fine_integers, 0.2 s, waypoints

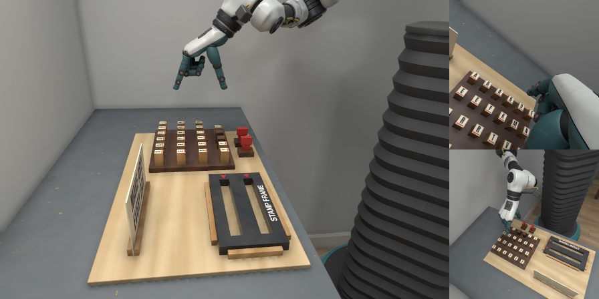R 408 -525 185, 0 0 -100, 71 -70 0, 72, tips 15 -12 123, 15 106 124, 6 44 75, -10 41 66, -21 39 60. Base. Camera 968 -13 387, -71 -54 -45, -62 79 3
40760,-52536,18537,28979,12129,-2,7196,1510,-1228,12299,1545,10552,12378,593,4384,7470,-970,4055,6646,-2148,3892,5956,0,0,0

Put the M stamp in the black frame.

40777,-52549,18482,28939,12153,-30,6721,1510,-728,12399,1545,10052,12478,583,4299,7519,-978,3977,6623,-2064,3916,5922,-5,13,13
